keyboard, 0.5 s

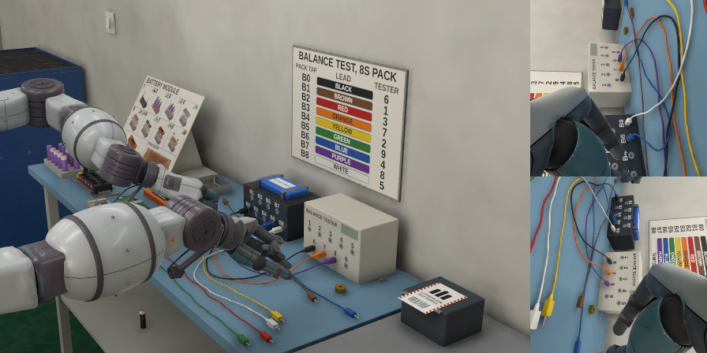R 34 628 1283, 79 62 2, 3 -8 100, 5, tips 21 40 153, 24 77 155, 9 54 93. L -150 670 1715, 44 60 67, -87 10 48, 6, tips 21 -39 153, 24 -76 155, 9 -54 93. Base. Camera 763, 0 32 95, 100 0 0

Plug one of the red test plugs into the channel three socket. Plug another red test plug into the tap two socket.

R> a13 f13 s8 e18 L> a64 f1 s1 q20 x1
